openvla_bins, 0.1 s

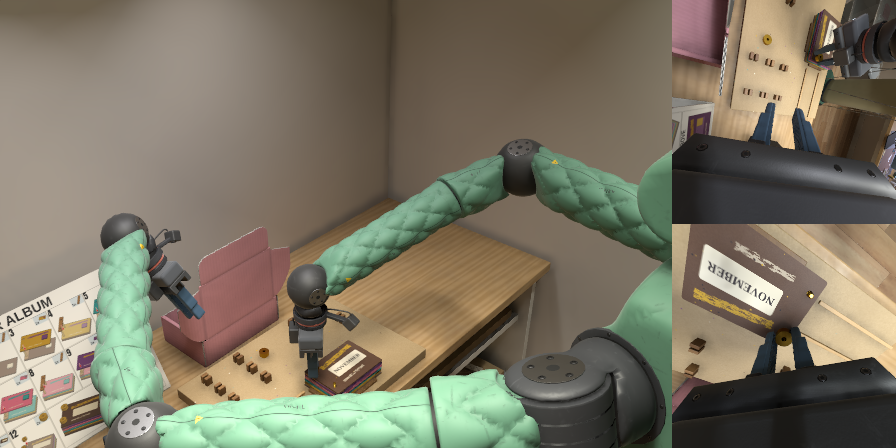R -48 301 1548, 2 86 51, 0 51 -86, 21. L -286 176 1477, 54 73 41, 66 -7 -75, 26. Camera 1942, -2 -86 -51

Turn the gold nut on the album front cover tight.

128 128 128 129 162 149 0 128 128 128 128 128 128 59
